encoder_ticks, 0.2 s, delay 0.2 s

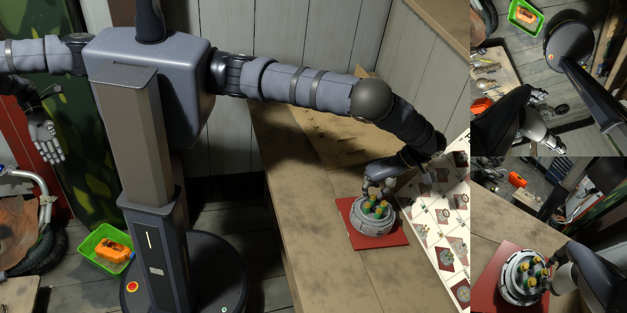R joints 60 118 -110 81 -44 81 24, 62 -619 898, 1 -1 -100, -14 99 -1, 9, tips 15 30 124, 15 64 126, 7 44 65, -10 42 57, -22 41 52. L joints 75 122 -126 118 105 -82 37, 11 376 912, -63 -77 -9, -1 -11 99, 96, tips 15 12 123, 21 -106 124, 4 -106 125, -13 -107 122, -28 -104 102. Torso joints 731. Base. Camera -802 -437 1798, 70 19 -69, 25 -97 -1
2733,3386,799,2971,1546,2966,2317,9,15,30,124,15,64,126,7,44,65,-10,42,57,-22,41,52,2905,3442,614,3394,3248,1120,2469,96,15,12,123,21,-106,124,4,-106,125,-13,-107,122,-28,-104,102,731,0,0,2048

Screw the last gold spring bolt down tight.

2668,3362,895,3099,1260,2996,2089,8,15,30,124,15,64,126,7,43,73,-10,41,64,-20,39,58,2905,3441,613,3393,3248,1121,2469,96,15,12,123,21,-106,124,4,-106,125,-13,-107,122,-28,-104,102,732,0,0,2048
